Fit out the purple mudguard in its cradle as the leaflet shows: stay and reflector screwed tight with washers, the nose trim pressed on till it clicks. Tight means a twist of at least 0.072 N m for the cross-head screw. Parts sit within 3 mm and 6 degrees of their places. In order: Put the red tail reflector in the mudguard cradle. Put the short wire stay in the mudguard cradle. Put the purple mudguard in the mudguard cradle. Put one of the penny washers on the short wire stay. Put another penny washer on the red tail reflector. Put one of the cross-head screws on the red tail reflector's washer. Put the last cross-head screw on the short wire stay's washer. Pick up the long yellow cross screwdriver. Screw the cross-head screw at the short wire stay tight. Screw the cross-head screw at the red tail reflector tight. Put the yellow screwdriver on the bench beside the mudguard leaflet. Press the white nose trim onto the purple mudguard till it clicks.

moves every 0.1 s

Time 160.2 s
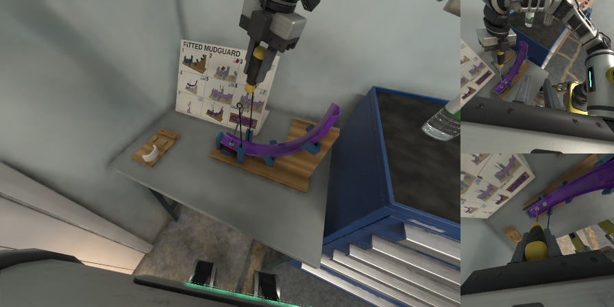C551 R512549348481598509561518423030e574507294 L478503312578563493495494400025e386489266 E509551

R499504501489557505500
R499505501489557505500
R499505501489556505500
R499504501489556505500e498492498
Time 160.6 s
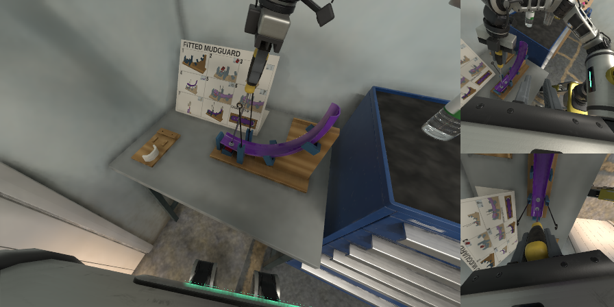C551 R512549348481598508480505402030e573505293 L478503312578563493495494400025e386489266 E509551

R499504501489557505500
R499504501489557505500
R500504501489556505500
R500504501489556506500
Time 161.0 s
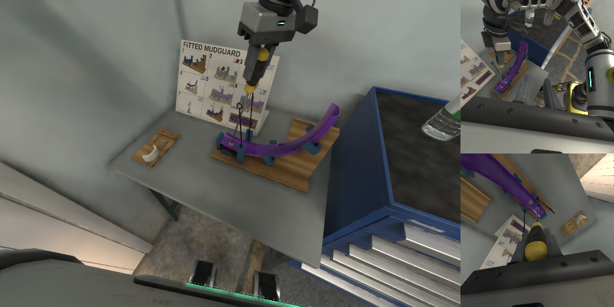C551 R512549348481598508414487451030e573501292 L478504312578563493495494400025e386489266 E509551

R500504501489557506500
R499504501489557505500
R499504501489556505500e497490496
R499504501489556505500
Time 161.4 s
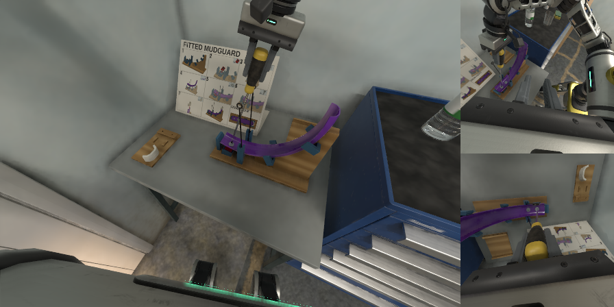C551 R513549348481598508409479535030e572498290 L478504312578563493495494400025e386489266 E509551

R499504500489557505500
R499504500489557505500
R499504500489556506500
R499504500490552505500
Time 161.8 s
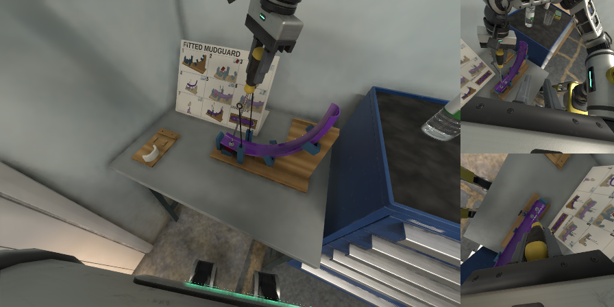C551 R513549348480598509470486594030e571494289 L478504312578563493495494400025e386489266 E509551

R499503500494533503500
R499503501498512501500
hold
hold
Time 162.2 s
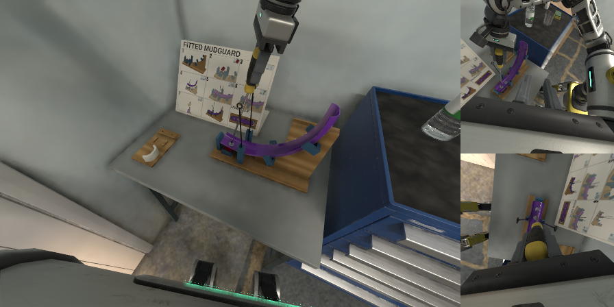C551 R513549348481598509498491600030e570492288 L478504312578563493495494400025e386489266 E509551

R500499500501495500500
R501495500503486499500
R501494500506469498500
R501497500509454496500
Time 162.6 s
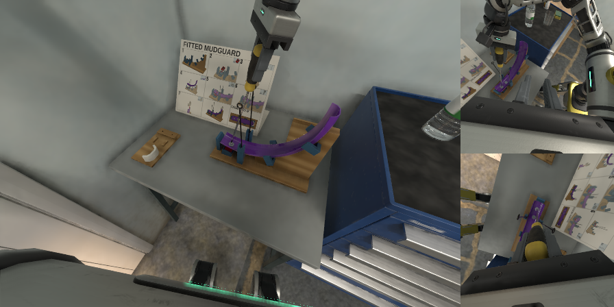C551 R513548348480598509474486596030e571493288 L478504312578563493495494400025e386489266 E509551

R500500500511447495500e503506503
R499500501511445495500
R499499500511445495500
R500499500511446495500
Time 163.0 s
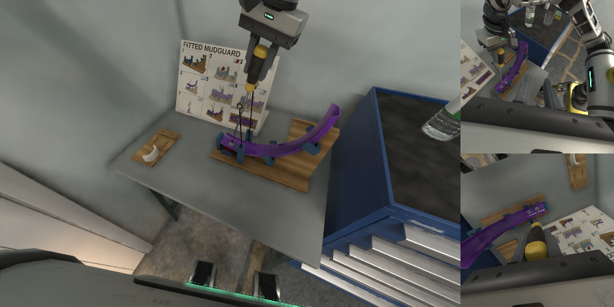C551 R513548348481598508412479543030e572497290 L478504312578563493495494400025e386489266 E509551

R500500500511445495500
R500500500511445495500
R500500500511446495500
R500500500511446495500
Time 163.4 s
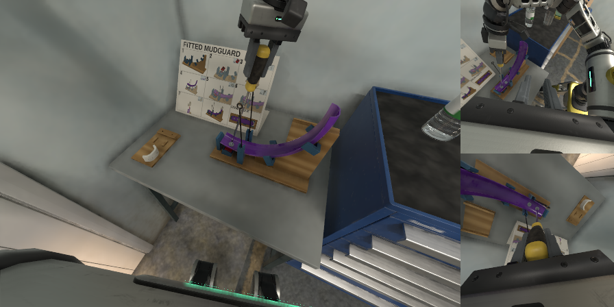C551 R513548348481598509409486460030e573501291 L478504312578563493495494400025e386489266 E509551

R500500499510445495500
R499500499510445495500e500505502
R499500500511445495500
R499500500511445495500
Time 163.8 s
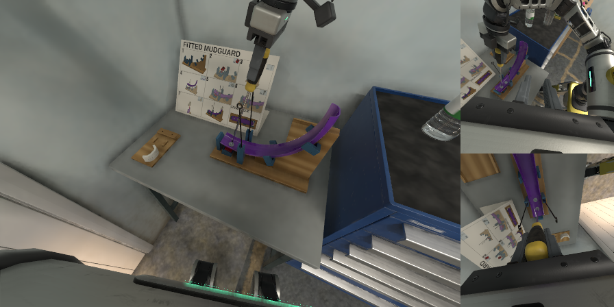C551 R512548348481598509469503405030e574503292 L478504312578563493495494400025e386489266 E509551

R501500500510445495500
R500500500510445495500
R500500500511446495500
R500500499511446495500
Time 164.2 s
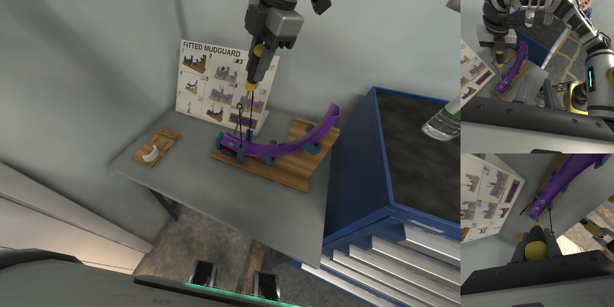C551 R513548348481598509549517415030e574507293 L478504312578563493495494400025e386489266 E509551

R501500499511445495500
R500500500511445495500e501502500
R500500500510445495500
R500499500510449495500
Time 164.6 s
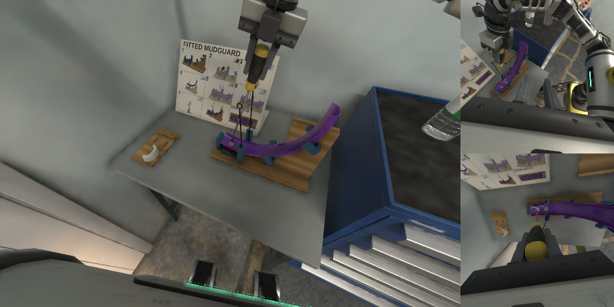C551 R513548347481598509596520483030e575508294 L478504312578563493495494400025e386489266 E509551

R500500500506468497500
R500500500502489499500
hold
hold
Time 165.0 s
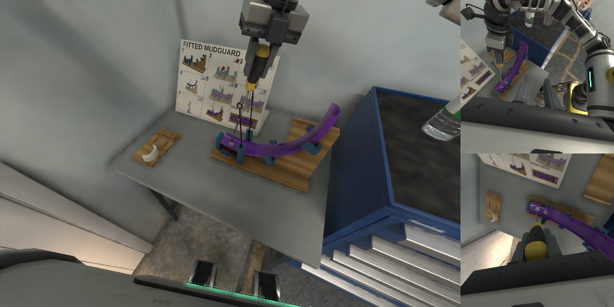C551 R513548347481598509598518512030e574509294 L478504312578563493495494400025e386489266 E509551

R501500499
R501501498
R500503499
R499505500
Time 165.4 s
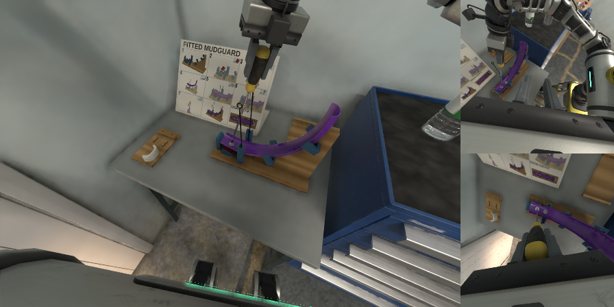C551 R513548347481598509598518512030e575509294 L478504312578563493495494400025e386489266 E509551

R499505501
R499504500499504500500
R499504500495523502500
R499504500491545504500
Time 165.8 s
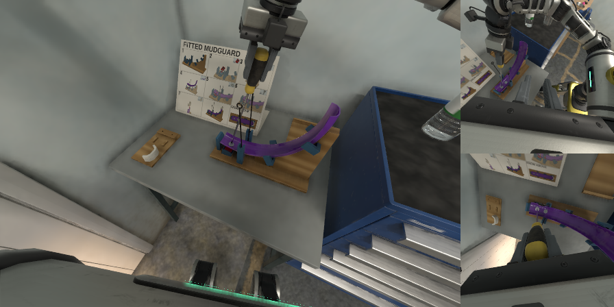C551 R513549347481598509598519497030e575510294 L478504312578563493495494400025e386489266 E509551

R499504501489555505500
R499504501489556505500
R499504501489556505500e500495498
R499504501489557505500e499493498
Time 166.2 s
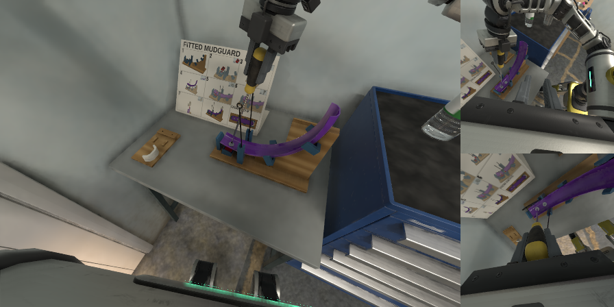C551 R512549347481598509561519423030e575508294 L478504312578563493495494400025e386489266 E509551

R499504501489557505500e498494499
R499504501489557505500e499494498
R500504501489557505500
R499504501489556505500
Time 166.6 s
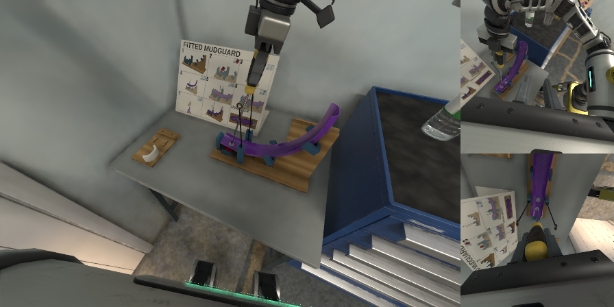C551 R512549347481598509480505402030e574505293 L478504312578563493495494400025e386489266 E509551

R499504502489556505500
R499504501489557505500
R500504501489557505500
R500504501489557505500
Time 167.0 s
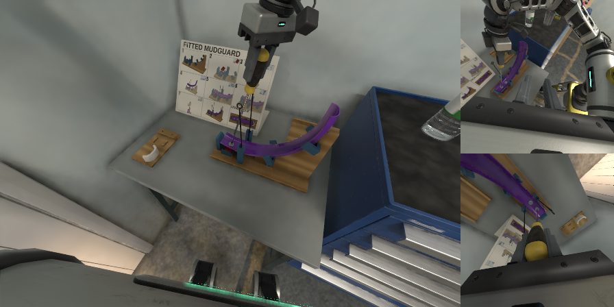C551 R512549348481598509414487451030e573502292 L478504312578563493495494400025e386489266 E509551

R500504501489557505500e498491497
R499504501489556505500e497490496
R499504501489556505500e497491497
R499504500489557505500e497492497
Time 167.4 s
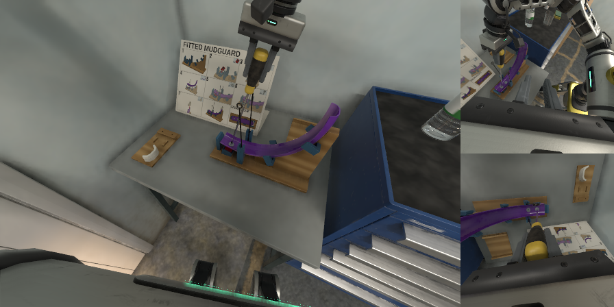C551 R513550348480598508409479535030e572498291 L478504312578563493495494400025e386489266 E509551

R499504500489557505500e497491496
R499504500489556505500
R499504501489556505500
R499504501489553505500
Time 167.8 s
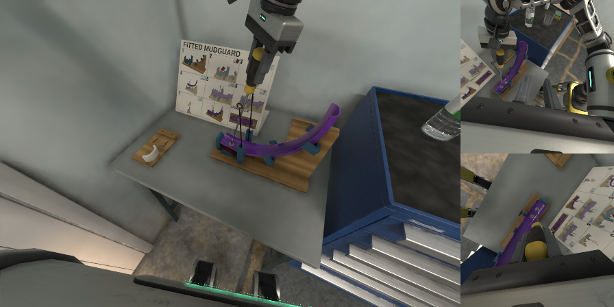C551 R513550348481598509469485594030e571494289 L478504312578563493495494400025e386489266 E509551

R500504500493534503500
R499504500498512501500
hold
hold
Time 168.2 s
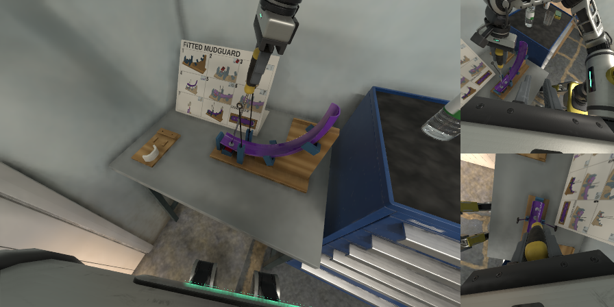C551 R513550348481598509498491600030e570493288 L478504312578563493495494400025e386489266 E509551

R500499501501495500500
R501495501503486499500
R501494501506469497500
R500497500509454496500
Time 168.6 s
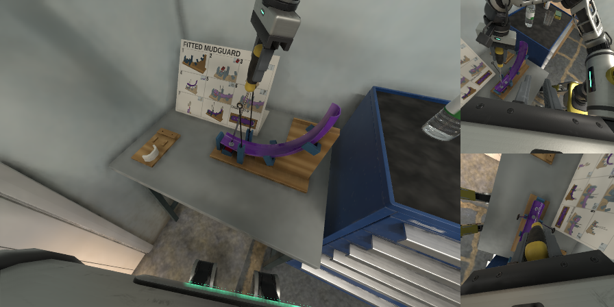C551 R513548348481598509474486595030e571493288 L478504312578563493495494400025e386489266 E509551

R500500500511447495500
R500500500511446495500
R500499500511445495500
R500499500511445495500
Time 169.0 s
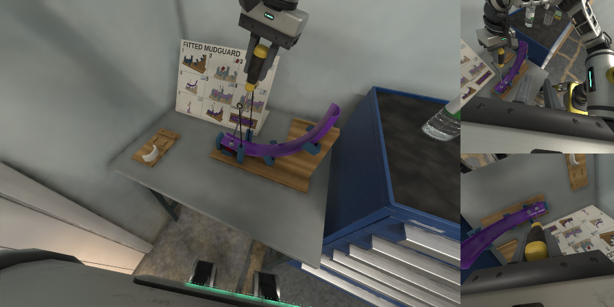C551 R513548348481598509412479543030e573498290 L478504312578563493495494400025e386489266 E509551

R500500500511446495500e501506503
R499500500510446495500
R499500500510445495500
R500500500511445495500
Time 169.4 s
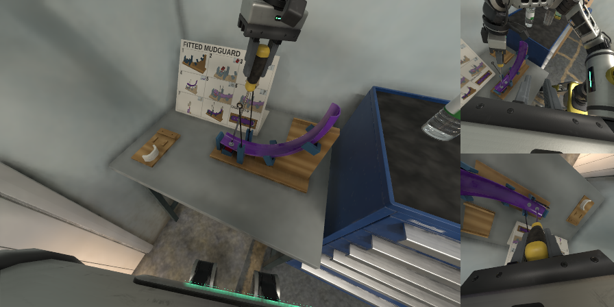C551 R513548348481598508409486460030e573501291 L478504312578563493495494400025e386489266 E509551

R500500500511445495500
R500500500511445496500
R500500500510445495500
R500500499511445495500e501503501
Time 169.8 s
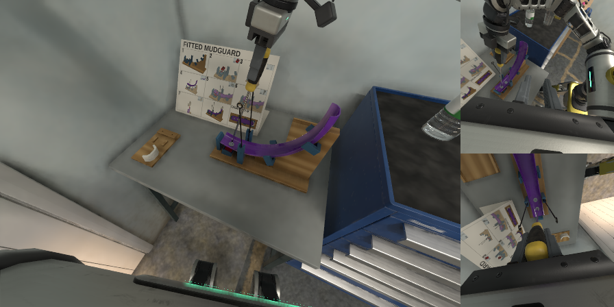C551 R513548348481598508469502405030e574505293 L478504312578563493495494400025e386489266 E509551

R499500499511445495500
R500499500511446495500
R500500500510446495500
R500500499510445495500
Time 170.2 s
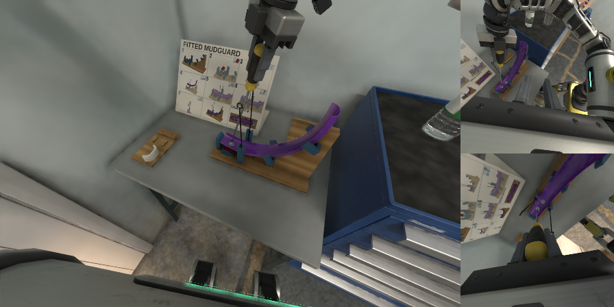C551 R513548348481598509549517415030e574507293 L478504312578563493495494400025e386489266 E509551

R500500499511445495500
R500500500511445495500
R500501500511445495500
R500500500510449496500
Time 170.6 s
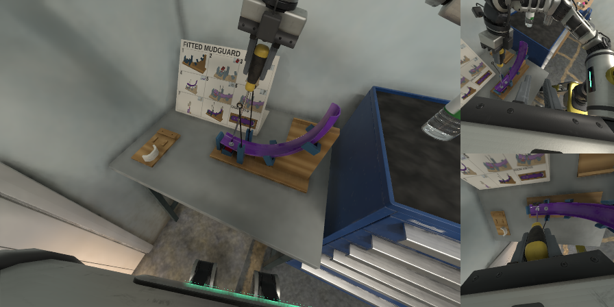C551 R513548347481598509596520483030e574510294 L478504312578563493495494400025e386489266 E509551

R501499500506469497500
R501500500502489499500
hold
hold
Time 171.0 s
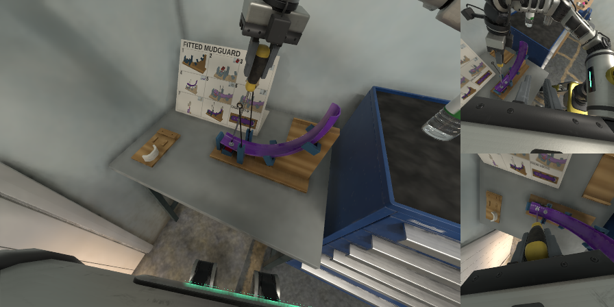C551 R513548347481598509598518512030e575510294 L478504312578563493495494400025e386489266 E509551

hold
R500501499
R500503499
R500505500
R499505501
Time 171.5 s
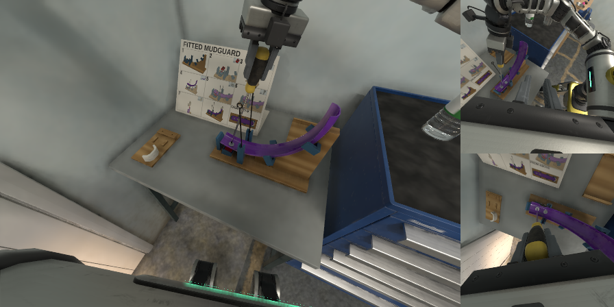C551 R513549347481598509598518512030e575511294 L478504312578563493495494400025e386489266 E509551

R499504501499504500500e498496500
R499504500495524502500e500495499
R499504500491545504500
R499504501489554505500
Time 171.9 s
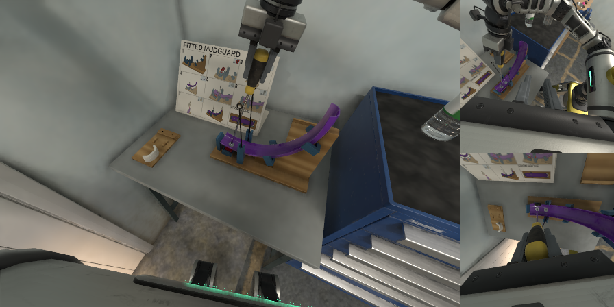C551 R513550347481598509595521477030e575510294 L478504312578563493495494400025e386489266 E509551

R499504501489556505500
R499504501489557505500
R499504501489557505500
R499504501489556505500
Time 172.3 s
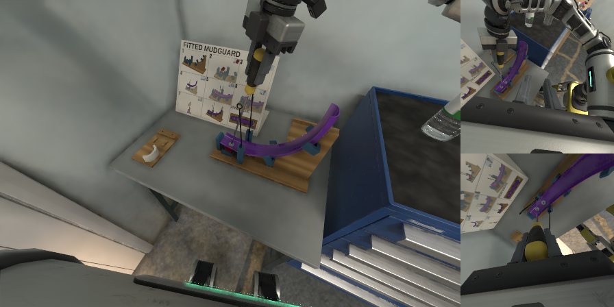C551 R512550348481598509542516411030e575508294 L478504312578563493495494400025e386489266 E509551

R499504501489556505500
R499504501489557505500e498492498
R499504501489557505500
R499504501489557505500
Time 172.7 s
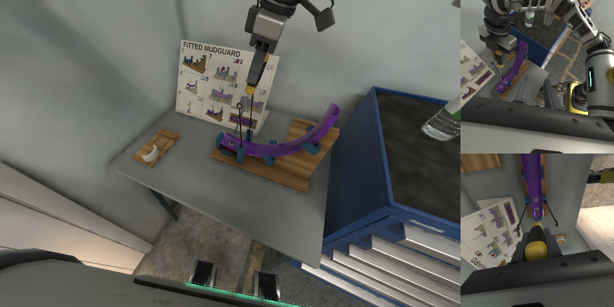C551 R512550348481598509460500409030e574505293 L478504312578563493495494400025e386489266 E509551

R499504501489557505500
R499504501489556505500
R499504501489556505500
R499504501489557505500
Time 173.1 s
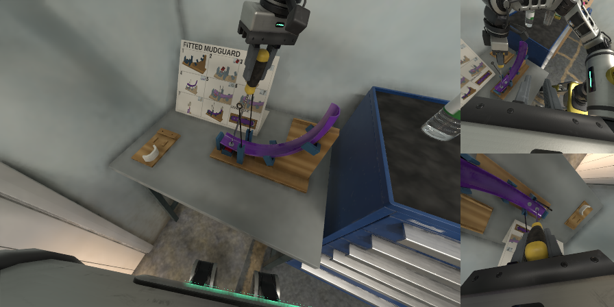C551 R513550348480598508406484471030e574502292 L478504312578563493495494400025e386489266 E509551

R499504501489557505500e497491497
R499504501489557505500e496490497
R499504501489557505500e497491497
R500504501489556505500e497491497
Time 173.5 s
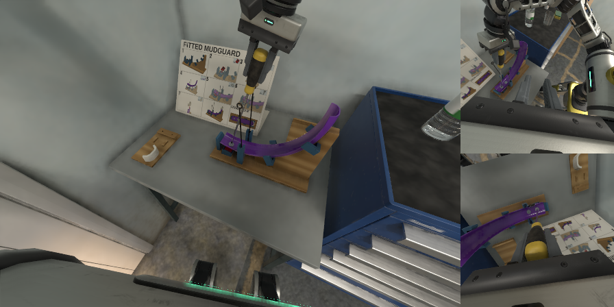C551 R513550348480598509419479555030e572498290 L478504312578563493495494400025e386489266 E509551

R500504501489556505500
R499504500489557505500
R499503500490553505500
R499503500494533503500
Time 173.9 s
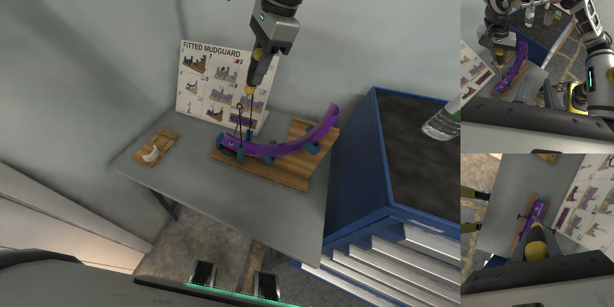C551 R513550348480598509488489599030e571494289 L478504312578563493495494400025e386489266 E509551

R499503501498512501500
hold
hold
R499499500501495499500
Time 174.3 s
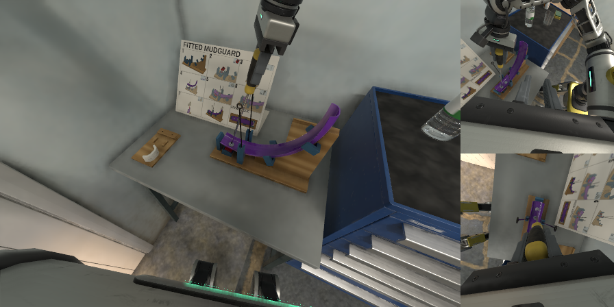C551 R513550348480598509499491600030e571494288 L478504312578563493495494400025e386489266 E509551

R500495500503486499500
R500494500506469497500
R501496500509454496500
R500499500511447495500
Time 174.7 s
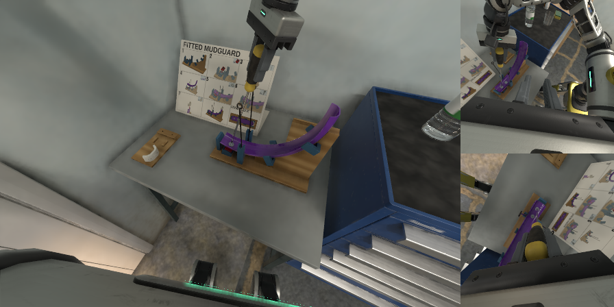C551 R513548348480598508456483588030e572495289 L478504312578563493495494400025e386489266 E509551

R500500501511446495500
R499500500511445495500
R499500500511445495500
R500500500511445495500
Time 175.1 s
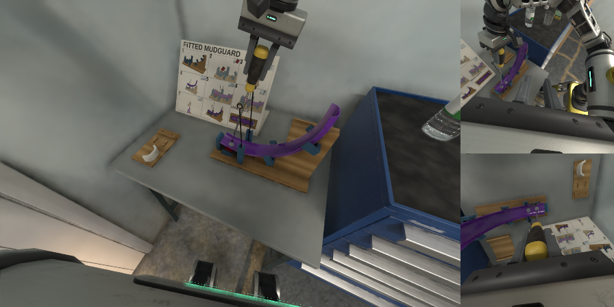C551 R513548348481598509405479523030e573500291 L478504312578563493495494400025e386489266 E509551

R500500500510446495500e501505501
R500500500510446495500
R499499500511445495500
R500500500511445495500
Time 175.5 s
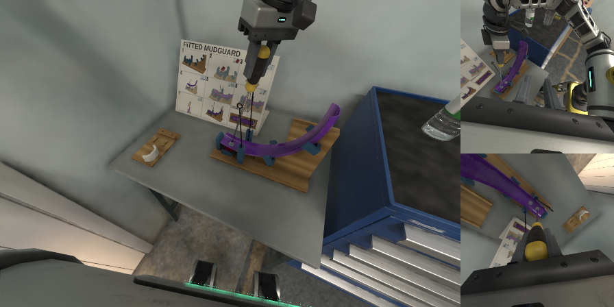C551 R513548348481598509419490442030e573502292 L478504312578563493495494400025e386489266 E509551

R500500499510445495500
R500500499510445495500
R499500500511445496500
R500500500511445496500
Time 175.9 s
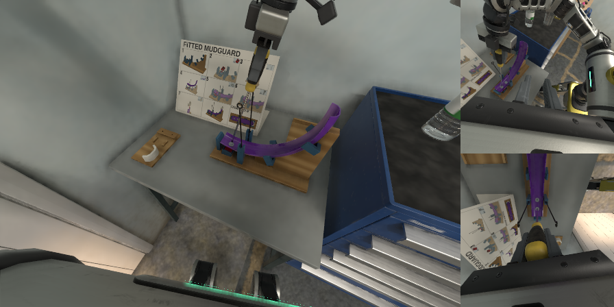C551 R512548348481598509489507401030e574506293 L478504312578563493495494400025e386489266 E509551

R500500500511445495500
R500500499511446495500e500502501
R500500499511446495500
R500499500511445495500
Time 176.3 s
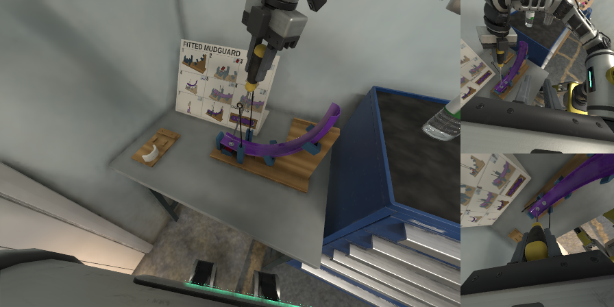C551 R513548347481598509566520428030e575507293 L478503312578563493495494400025e386489266 E509551

R500500500511445495500
R500501500511445495500
R500500500510449495500
R500500500506469497500
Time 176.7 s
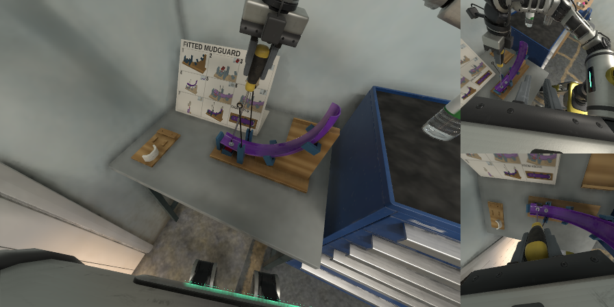C551 R513548348481598509598519502030e575510294 L478503312578563493495494400025e386489266 E509551

R500500499502489499500
hold
hold
R501500500
R501501500
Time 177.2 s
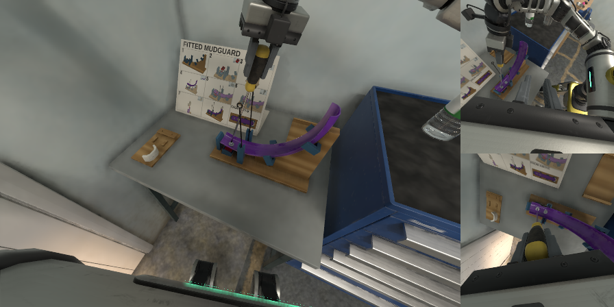C551 R513548347481598509598518512030e575510294 L478503312578563493495494400025e386489266 E509551

R501503500
R500505501
R499505501
R499504501499504500500
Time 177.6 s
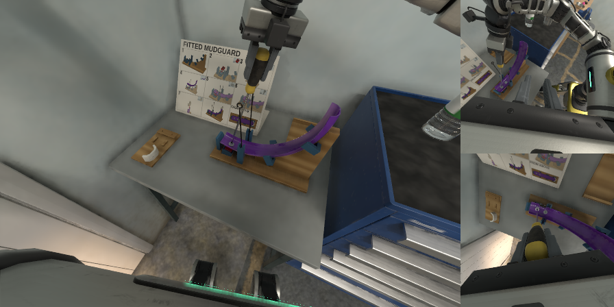C551 R513549348480598509598518512030e575511294 L478503312578563493495494400025e386489266 E509551

R499504500496524502500
R499504500491545504500
R499504501489554505500e499494499
R499504501489556505500
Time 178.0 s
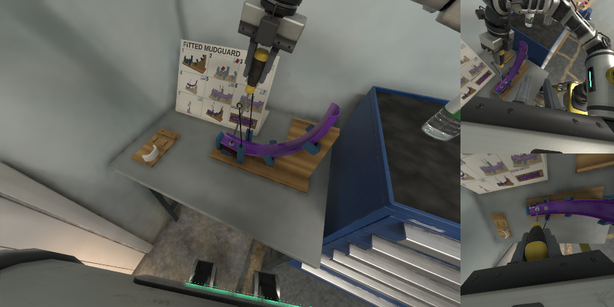C551 R513550348481598509587521457030e575510294 L478504312578563493495494400025e386489266 E509551

R499504501489557505500
R499504501489557505500
R499504501489556505500
R499503501489556505500
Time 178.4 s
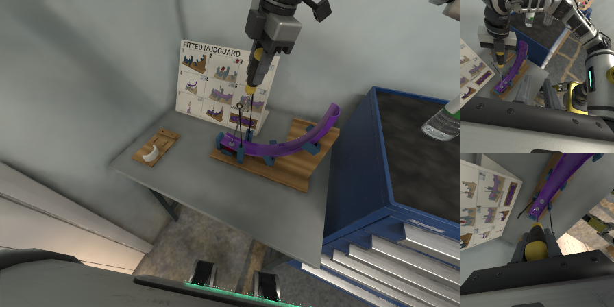C551 R513550348481598509523513403030e575508294 L478504312578563493495494400025e386489266 E509551

R499503501489557505500
R499504501489557505500e498491498
R499504501489557505500
R499503501489557505500
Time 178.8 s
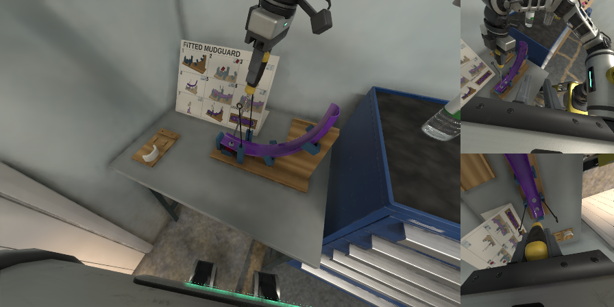C551 R513550348481598508441495419030e574504293 L478504312578563493495494400025e386489266 E509551

R499504501489556505500
R499504501489556505500
R499504501489557505500
R499504501489557505500
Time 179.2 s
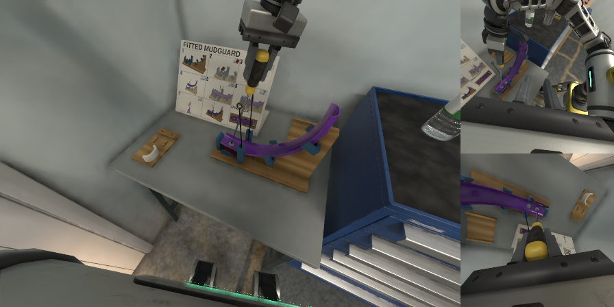C551 R513550348480598508402481493030e573502292 L478504312578563493495494400025e386489266 E509551

R499504501489557505500
R499504501489557505500
R499504501489556505500e496490496
R499504500489556505500
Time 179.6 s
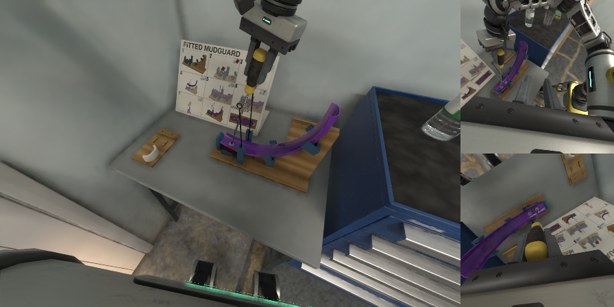C551 R513550348480598508433480571030e572498290 L478504312578563493495494400025e386489266 E509551

R499504500489557505500
R499504500490553505500
R499504501494533503500
R499503501498512501500
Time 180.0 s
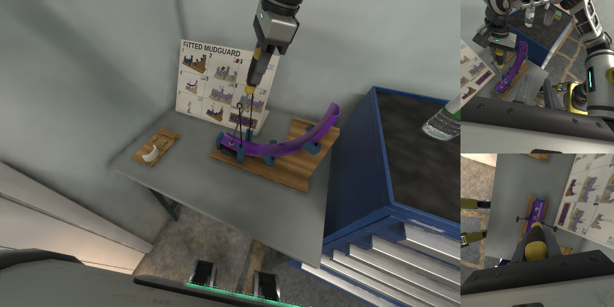C551 R513550348480598509497490599030e571494289 L478503312578563493495494400025e386489266 E509551

hold
hold
R499499500501495499500
R500495500503486499500
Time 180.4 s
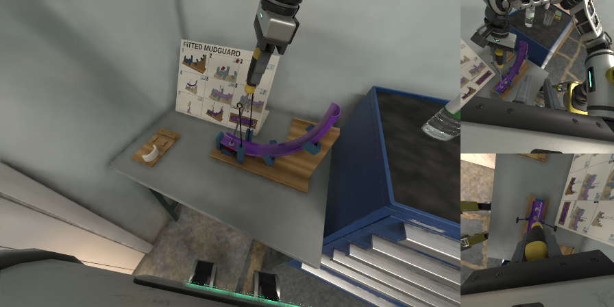C551 R513550348480598509496490599030e571494289 L478503312578563493495494400025e386489266 E509551

R500494500506469497500
R500496500509454496500
R500500500511447495500
R500500501511446495500
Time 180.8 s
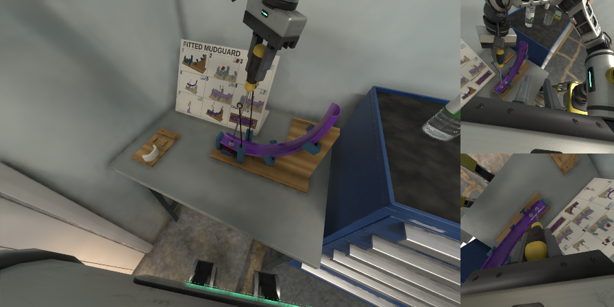C551 R513548348481598509438481576030e572497290 L478503312578563493495494400025e386489266 E509551

R500500500511445495500
R500499500511445495500
R500500500511446495500e502505502
R499500500511446496500
